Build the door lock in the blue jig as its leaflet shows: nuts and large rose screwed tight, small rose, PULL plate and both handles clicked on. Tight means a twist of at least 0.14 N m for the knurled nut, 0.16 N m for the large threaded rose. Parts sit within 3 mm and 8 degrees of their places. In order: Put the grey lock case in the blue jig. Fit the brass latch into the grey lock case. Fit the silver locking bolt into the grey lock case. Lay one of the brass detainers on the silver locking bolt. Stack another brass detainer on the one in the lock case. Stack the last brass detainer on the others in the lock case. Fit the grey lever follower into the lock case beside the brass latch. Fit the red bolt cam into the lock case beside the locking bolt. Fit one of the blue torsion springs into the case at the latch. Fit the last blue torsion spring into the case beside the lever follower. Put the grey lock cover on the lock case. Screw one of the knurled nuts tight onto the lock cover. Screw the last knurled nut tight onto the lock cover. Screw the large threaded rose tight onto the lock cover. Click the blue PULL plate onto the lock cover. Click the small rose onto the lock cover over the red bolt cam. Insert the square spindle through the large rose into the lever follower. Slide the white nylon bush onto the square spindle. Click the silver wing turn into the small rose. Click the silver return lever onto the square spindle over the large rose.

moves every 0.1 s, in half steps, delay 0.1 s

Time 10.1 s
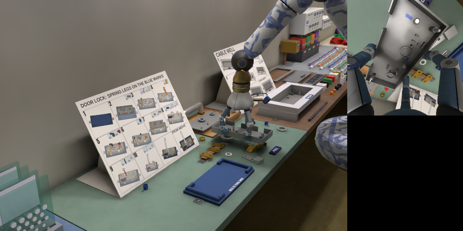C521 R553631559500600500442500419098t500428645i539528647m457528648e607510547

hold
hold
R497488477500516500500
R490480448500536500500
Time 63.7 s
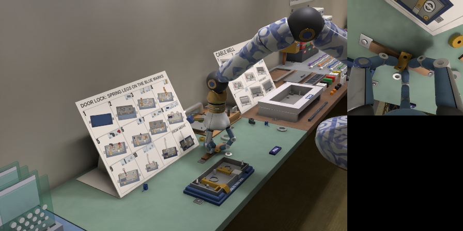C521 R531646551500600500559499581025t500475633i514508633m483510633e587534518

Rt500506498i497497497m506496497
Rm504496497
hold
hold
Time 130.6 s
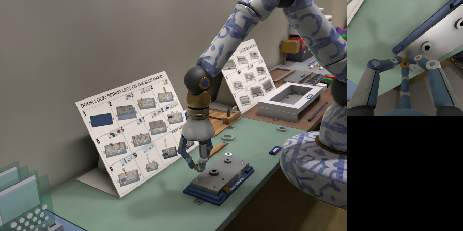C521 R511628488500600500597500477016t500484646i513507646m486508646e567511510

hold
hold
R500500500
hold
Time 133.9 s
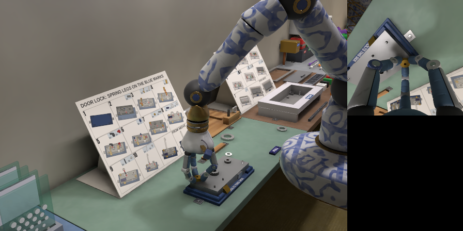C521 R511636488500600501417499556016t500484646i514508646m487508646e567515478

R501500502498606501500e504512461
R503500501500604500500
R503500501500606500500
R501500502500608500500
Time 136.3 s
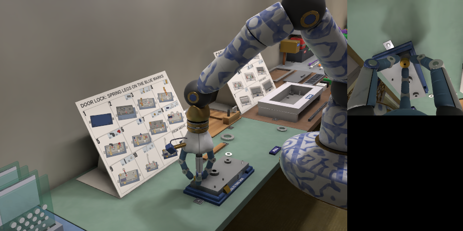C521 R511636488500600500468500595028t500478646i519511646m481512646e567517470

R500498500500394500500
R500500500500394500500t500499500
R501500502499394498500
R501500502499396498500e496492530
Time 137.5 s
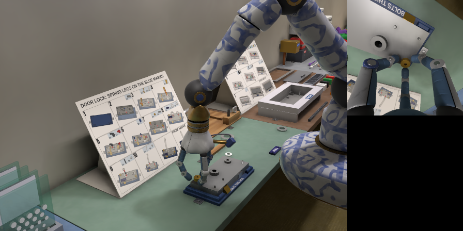C521 R511636488500600500450500413031t500477646i520512646m480512646e564512493

R500500500502394499500
R500500500500394500500
R501498502499394498500
R503498501500396500500
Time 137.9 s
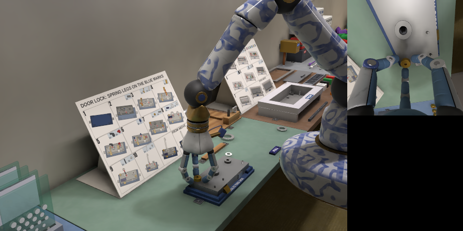C521 R511636488500600500527500404031t500477646i520512646m480512646e563513500

R502500499500396500500e498504526
R500500500500394500500
R500500500500394500500
R500500500500402500500
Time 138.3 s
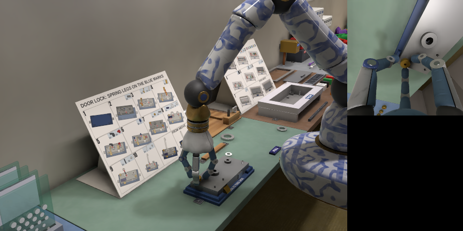C521 R511636488500600500588500452031t500477646i520512646m480512646e563513507

R500500500500438500500
R500500500500478500500
hold
hold
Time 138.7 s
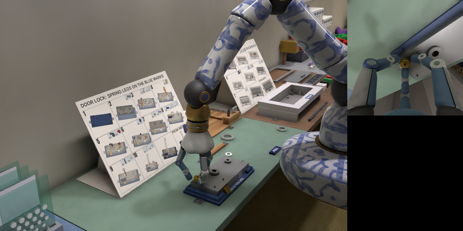C521 R511636488500600500597500478030t500477646i520512646m480512646e562514509

Rt500502500i499499500m502499500
Rt500504500i497498500m504497500
hold
Rt500504500i497498500m504497500
Rt500504500i497498500m504498500
Rt500504500i497498500m504498500
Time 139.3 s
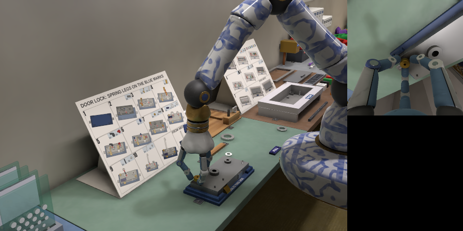C521 R511636488500600500597500477021t500482646i516510646m484509647e562514509

Rt500499501i497498501m501500500
Rt500499500i496498500m500500499
Rt500502499i498499499m504498498
Rt500507497i494496496m509495496
R500500500500502500500t500507497i493496496m510494496
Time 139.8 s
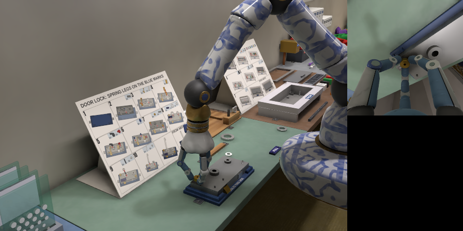C521 R511636488500600500597500477018t500483646i514508646m485508647e562514509

R500496500500512500500t500507497i492495495m511494495
R502494499500530500500t500507497i491495495
R501496497500560500500t500508497m511493494
R501496497500588500500t500509496i489496494m512492493
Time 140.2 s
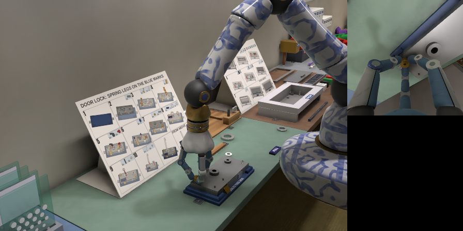C521 R511636488500600500585500447016t500484646i514506646m486508647e563514507

R500496500500602500500t500510496i487496494m513492493
R500496500500604500500t500511495i486496493m514491492e507492462
R500496500500602500500
R502496499500604500500
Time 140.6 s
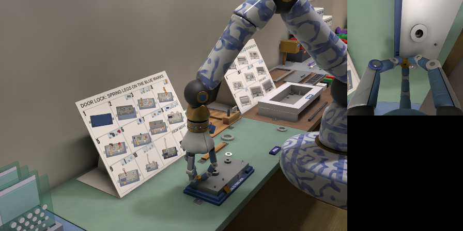C521 R511636488500600500523500403016t500484646i514507646m487509647e564512500

R500496500500602500500
R500496500500602500500
R500496500500602500500
R500496500500604500500
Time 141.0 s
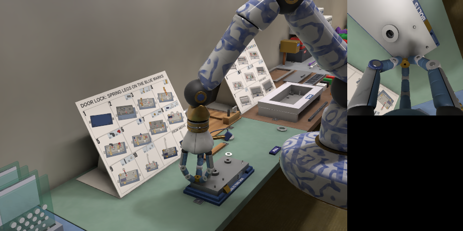C521 R511636488500600500456500410016t500484646i514507646m486509647e565512494

R502496499500604500500
R500496500500604500500e507502462
R500496500500602500500
R500496500500604500500
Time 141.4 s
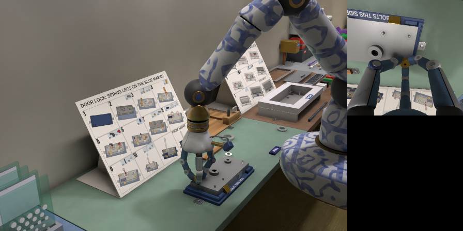C521 R511636488500600500405500468016t500484646i514507646m486509647e566513486

R500498500500602500500
R500498500500602500500i486496493m514490491
R503496501500604500500
R503496501500602500500
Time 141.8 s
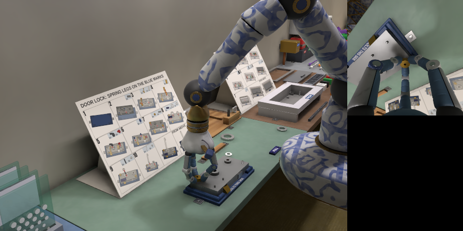C521 R511636488500600500410500543016t500484646i514508646m486509647e566514480

R502498499500602500500e506510460
R500498500501602502500
R503496501501602502500
R503496501500602500500
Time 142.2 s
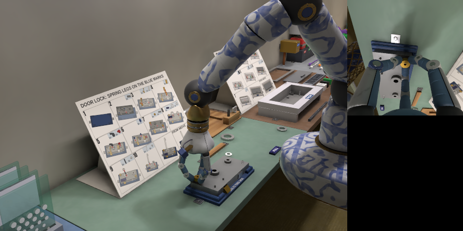C521 R511636488500600500475500597016t500485646i514508646m486509646e568517472

R502496499500604500500
R502496499500604500500
R503498501500602500500i486497493m514489491
R502498499500602500500e503522460
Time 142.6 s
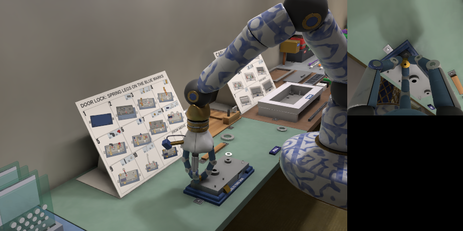C521 R511636488500600500542500591016t500485646i514508646m486509646e568520465

R502498499500604500500
R502498499500596500500
R502498499500560500500
hold
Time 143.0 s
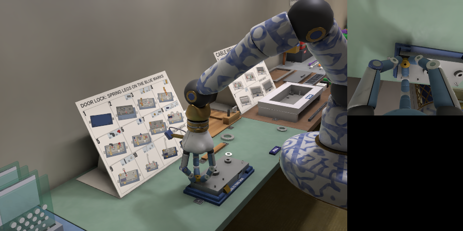C521 R511636488500600500589500547016t500485646i514509646m486508646e569524458

hold
hold
Rt500505498i493498497m508495496
Rt500499500i499500500m501500500
Ri501500500m499500500
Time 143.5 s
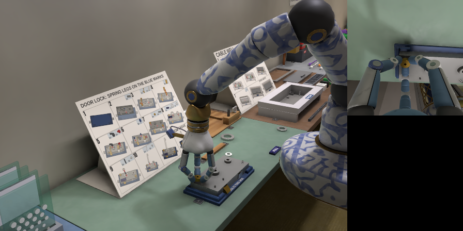C521 R511636488500600500589500545018t500483647i515509647m486509647e569524458

Rt500499500i501501500m498500500
Rt500499499i501501499m498501499
Rt500498499i501501499m497502499
Rt500495500i504503500m495503500
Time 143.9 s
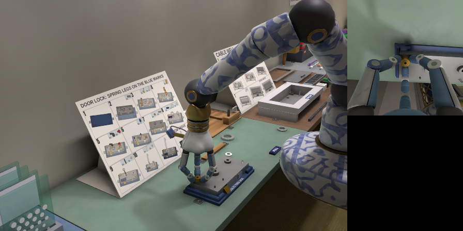C521 R511635488500600500589500546023t500481646i517510646m483510646e569524458

hold
Ri502501500
Ri501500500m499500500
R501500502500476500500
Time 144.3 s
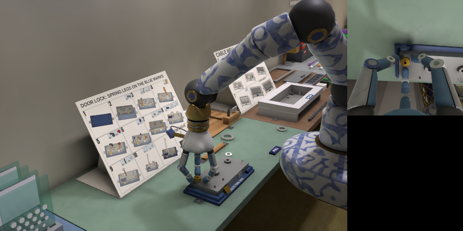C521 R511635488500600500589500546030t500477647i520512646m480512647e569524458

R501500502500434500500
R500498500500406500500
R500498500500396500500e498482530
R500498500500394500500
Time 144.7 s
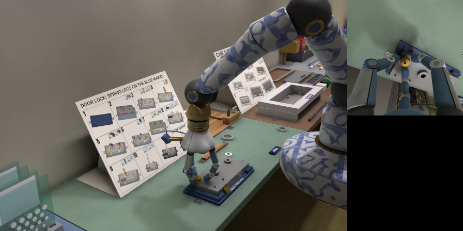C521 R511636488500600500536500593030t500477647i520511647m480512647e569520464

R500500500500394500500
R498500501500396500500
R500498500500394500500
R500498500500396500500
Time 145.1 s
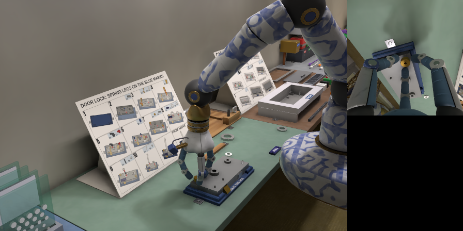C521 R511635488500600500459500591030t500477647i520511647m480512647e568516472

R501500502500396500500
R501500502502394499500e496492530
R500498500500396500500
R499498498499394498500
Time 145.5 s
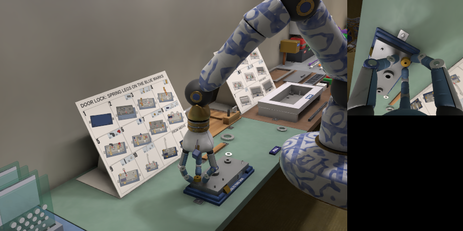C521 R511635488499600500410499543030t500477647i520511647m480512647e567514479

R501500502499396498500
R500500500500396500500
R500500500500394500500
R500500500500396500500e495496525
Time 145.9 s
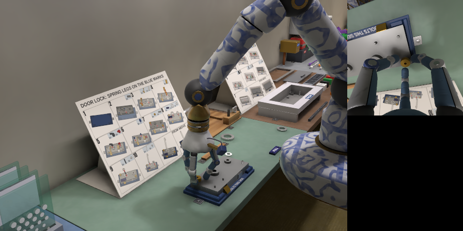C521 R511635488500600500406500465030t500477647i520511647m480512647e566513487

R500500500500396500500
R501500502500396500500
R501498502500394500500
R500498500500396500500
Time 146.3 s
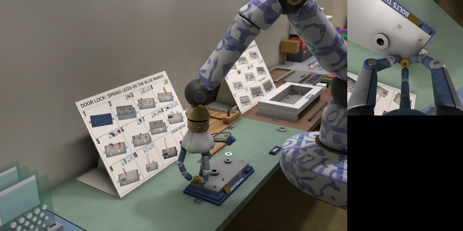C521 R511635488500600500459500409030t500477647i520511647m480512647e565512494

R499500498500396500500
R500500500500396500500
R501500502500394500500
R501500502500396500500e498502526
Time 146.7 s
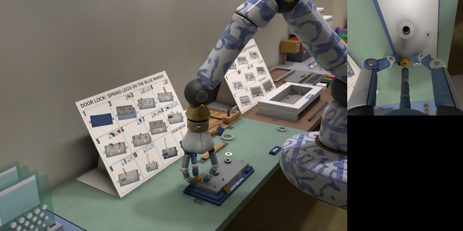C521 R511635488500600500546500411030t500477647i520511647m480512647e564512501

R500500500500396500500
R502500499500394500500
R500500500500396500500
R500500500500418500500
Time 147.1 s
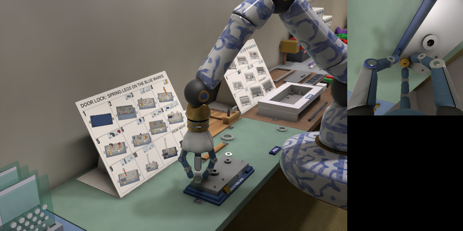C521 R511636488500600500595500469030t500477647i520511647m480512647e563513507

R500498500500462500500
hold
hold
hold
Rt500505500i496498500m504498500
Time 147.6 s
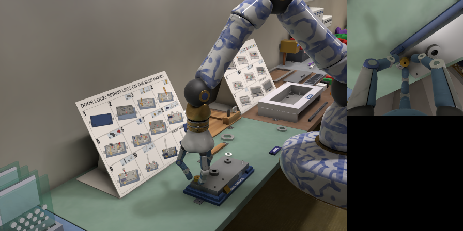C521 R511635488500600500597500478030t500477647i520511647m480512647e563514509

hold
Rt500505500i496498500m504498500
Rt500505500i496497500m504497500
Rt500500499i496497500m504497500
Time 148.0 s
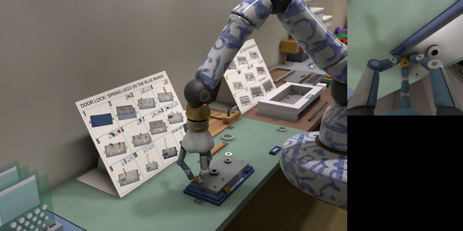C521 R511635488500600500597500477020t500482647i516509647m484509647e563514509

Rt500499500i496497500m504497500
Rt500503499i498499499m502499499
Rt500508498i494497497m506497497
Rt500512495i489495493m511494493
Rt500513494i486493492m514492492
R502500499500506500500
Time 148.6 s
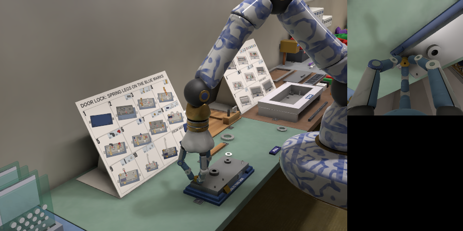C521 R511635488500600500597500477016t500483647i513507646m486508646e563514509

R502500499500520500500
R502498499500546500500
R502498499500576500500
R502498499500596500500
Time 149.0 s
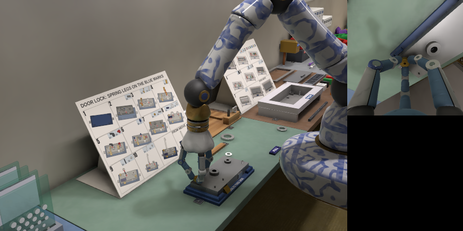C521 R511635488500600500588500453016t500484646i514507646m486508646e563513506

R502498499500602500500
R502500499500602500500e504496461
R502498499500604500500
R502498499500604500500
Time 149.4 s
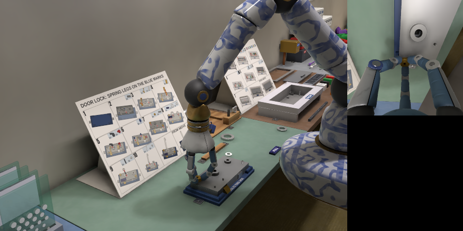C521 R511636488500600500532500405016t500484646i514506646m486508646e564512499

R500498500500602500500
R500498500500602500500
R502498499500602500500t500511495i487495493m513490492
R502498499500602500500
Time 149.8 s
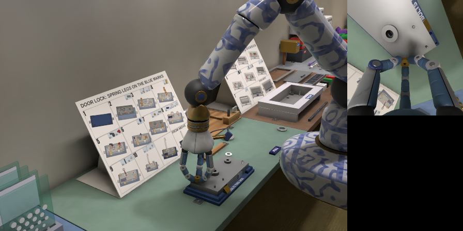C521 R511636488500600500448500415016t500484646i513507646m486508646e565512492

R502498499500604500500
R501498502500604500500e505504463
R501498502500604500500
R502498499500602500500
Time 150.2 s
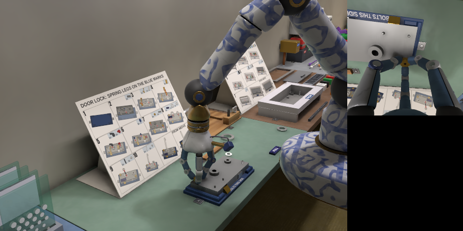C521 R511636488500600500403500477016t500484646i513508646m486508646e566513485

R503498501500602500500
R503498501500602500500
R503498501500602500500
R502498499500602500500
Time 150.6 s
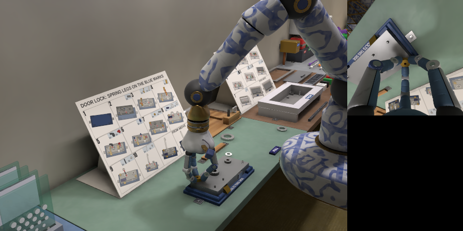C521 R511636488500600500410500544016t500485646i514508646m486509646e567514478

R502498499500602500500e504510461
R502498499500602500500
R503498501500602500500
R503498501501602502500
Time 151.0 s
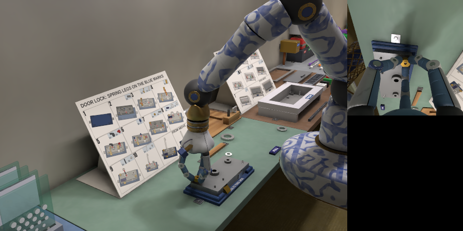C521 R511636488500600500467500594016t500485646i514508646m486509646e567517471

R503498501500602500500
R502498499500602500500e506520460
R502498499500604500500
R504498498500602500500
